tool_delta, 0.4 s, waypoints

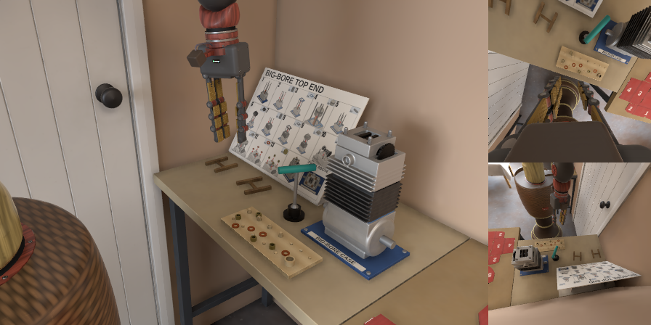R -26 312 788, 8 100 -4, 84 -9 -53, 37. Base. Camera 562, 0 44 90, 100 0 0

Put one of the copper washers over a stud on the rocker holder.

R498483624498509411500 B500500500
